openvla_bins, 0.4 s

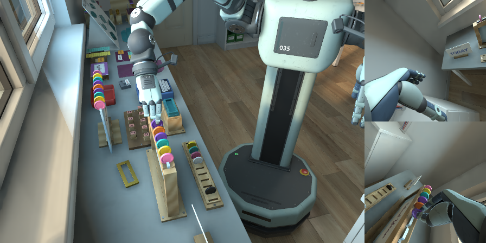R -67 -6 726, 4 84 53, 19 52 -84, 0, tips 13 33 104, 14 46 105, 5 37 55, -8 35 48. L 348 -29 546, 3 79 62, 39 -58 72, 81, tips 13 10 103, 18 -89 104, 3 -89 105, -11 -90 102. Base. Camera 1395, -3 -79 -62

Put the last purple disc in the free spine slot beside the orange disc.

129 131 130 128 128 128 0 128 128 128 128 128 128 128 128 128 128 128 128 128 128 128 128 128 128 255 128 128 128 128 128 128 128 128 128 128 128 128 128 128 128
